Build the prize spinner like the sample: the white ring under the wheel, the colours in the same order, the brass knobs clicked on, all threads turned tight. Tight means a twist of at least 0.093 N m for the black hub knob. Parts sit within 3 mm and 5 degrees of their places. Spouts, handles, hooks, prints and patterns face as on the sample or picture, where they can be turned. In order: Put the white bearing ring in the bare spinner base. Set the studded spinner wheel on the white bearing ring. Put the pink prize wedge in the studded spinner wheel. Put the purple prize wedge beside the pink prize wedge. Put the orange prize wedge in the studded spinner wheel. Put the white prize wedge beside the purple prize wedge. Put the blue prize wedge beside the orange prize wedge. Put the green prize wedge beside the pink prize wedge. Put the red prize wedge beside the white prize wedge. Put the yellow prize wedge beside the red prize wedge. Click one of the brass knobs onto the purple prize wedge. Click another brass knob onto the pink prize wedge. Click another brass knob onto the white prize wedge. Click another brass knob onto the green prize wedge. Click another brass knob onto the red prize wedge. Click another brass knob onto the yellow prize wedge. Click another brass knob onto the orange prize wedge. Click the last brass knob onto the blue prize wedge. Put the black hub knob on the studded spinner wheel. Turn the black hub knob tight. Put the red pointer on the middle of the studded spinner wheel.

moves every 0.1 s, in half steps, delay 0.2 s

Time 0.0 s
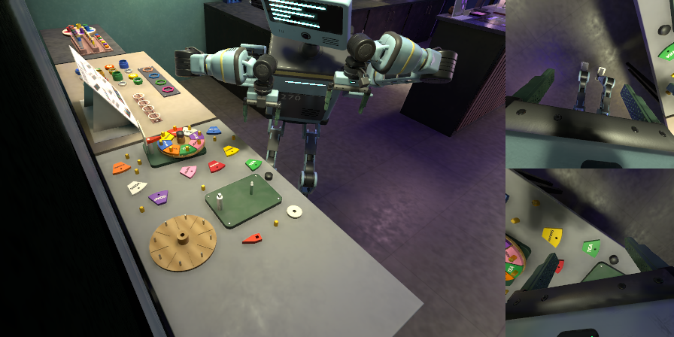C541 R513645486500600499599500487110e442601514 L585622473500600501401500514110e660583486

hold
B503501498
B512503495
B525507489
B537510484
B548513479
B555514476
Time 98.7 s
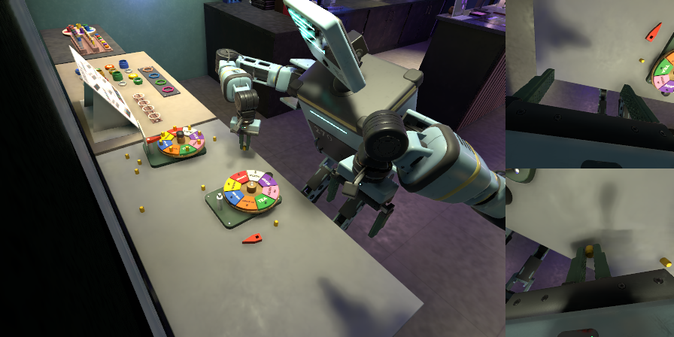C541 R500673476498600500401499516014e474611549 L560622351501600500442500581110e630597342

R546484411
R548486411
R549484409e508480388
R550486412
R547490419
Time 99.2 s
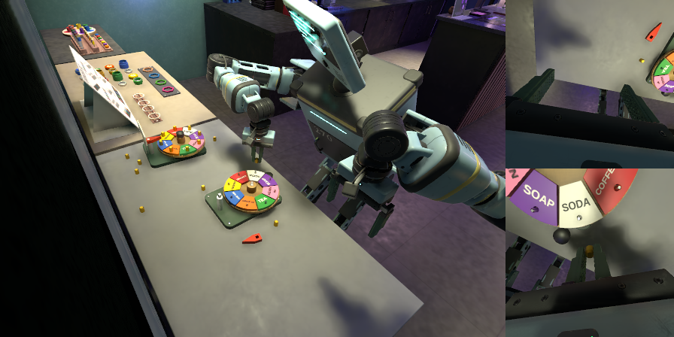C541 R513669451499600500401499516014e471606516 L559622351501600500442500581110e630597342

R543496431
R529502451
R517506472
R507506488
hold
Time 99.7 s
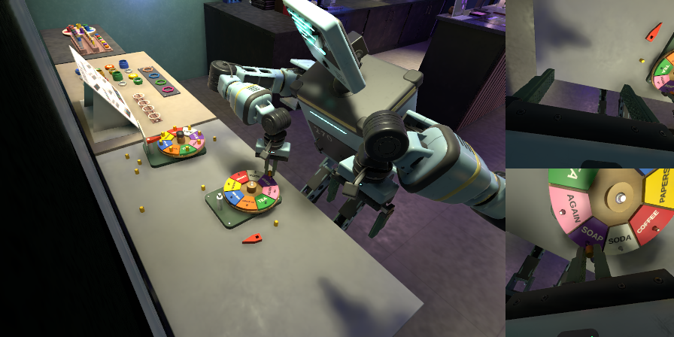C541 R523668436499600500401499516014e476606497 L560622351501600500442500581110e630597342

hold
hold
R499504502
R499510502
R499514502
R500516500
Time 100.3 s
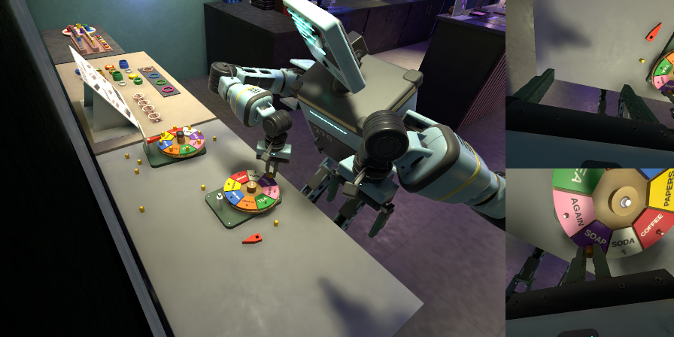C541 R523669435499600499401499516014e476607497 L560622351501600500442500581110e630597342

R500516500
R500518500
R500518500
R500524500
R500530500
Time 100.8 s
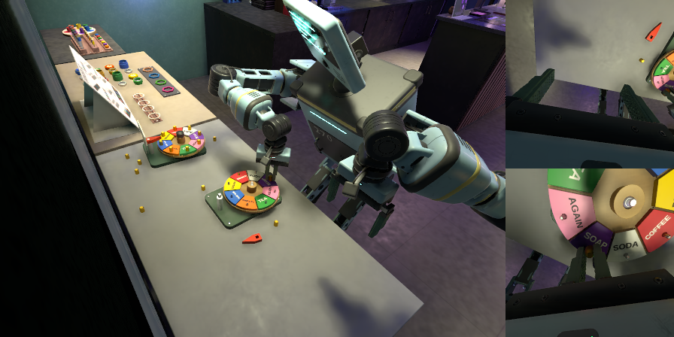C541 R523672435499600499401499516014e476608496 L560622351501600500442500581110e630597342

R498534499
R498536499
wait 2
R497524501e501502498
R497512501e500498500
R497500501
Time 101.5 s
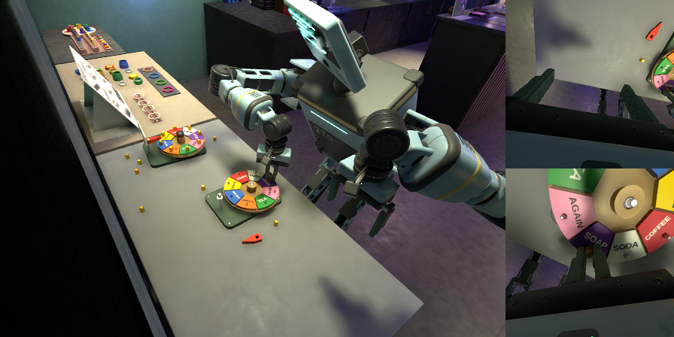C541 R523672435498600499401499516014e476608496 L560622352501600500442500581110e630597342

R497490501
R500488500
hold
hold
hold
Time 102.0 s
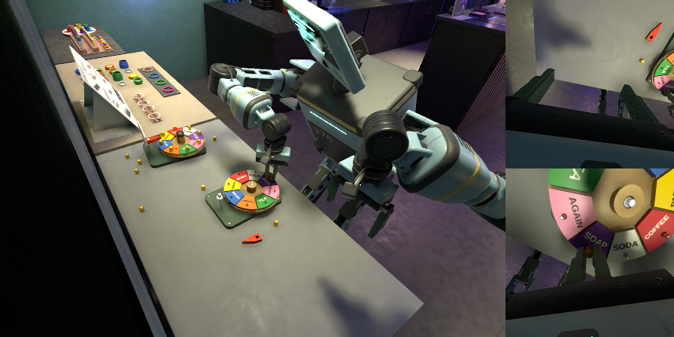C541 R523671435500600500401500516014e476607496 L559622351501600500442500581110e630597342

R498502499
R498504499499500502510
R500504500
hold
hold
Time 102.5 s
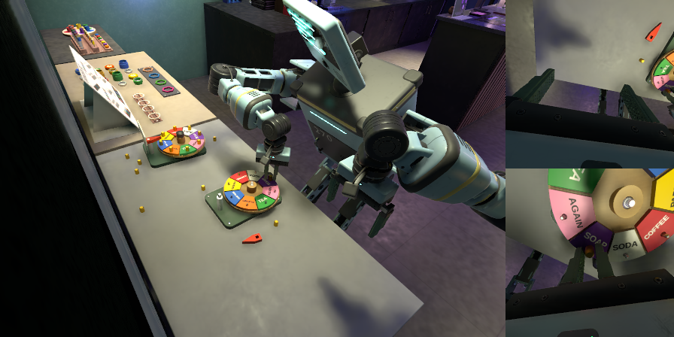C541 R523672435499600500401499516024e476607496 L560622351501600500442500581110e630597342

R500498500
R500488500
R499474502
R492452510
R482440521500500500503
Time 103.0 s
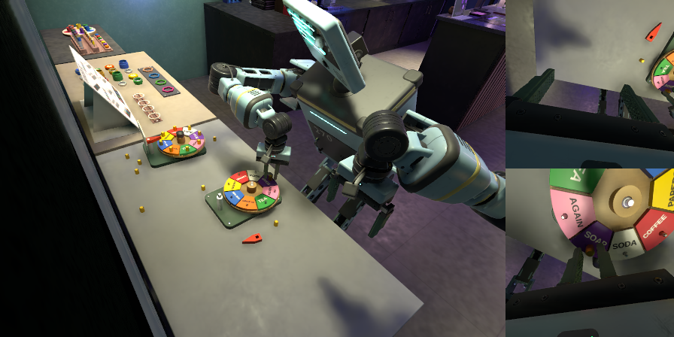C541 R523669435499600500401499516024e476606497 L560622351501600500442500581110e630597342

R461460547
R443490573
R432508584e477510613
R432512586e484516616
R434514584e493520615
